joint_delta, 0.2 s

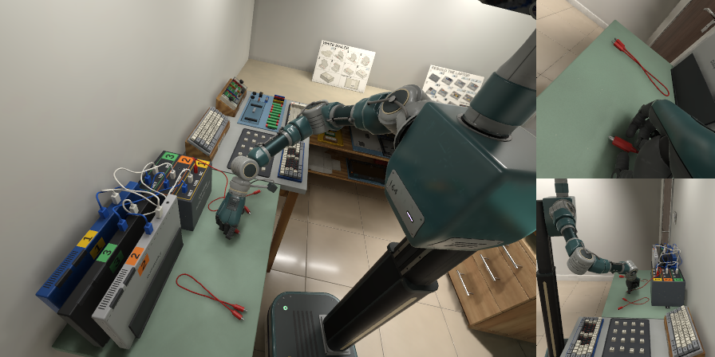R joints 27 56 -60 98 83 -43 -49, 424 -158 4, -1 0 -100, 31 95 0, 12, tips 17 28 106, 17 66 108, 6 43 74, -10 40 66, -22 39 60. Torso joints 793. Base. Camera 440 329 716, -14 -72 -68, -99 4 16

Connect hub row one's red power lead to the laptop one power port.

R513482505457565454472501t500500500i500500500m500500500r500500500l500500499 B500500500
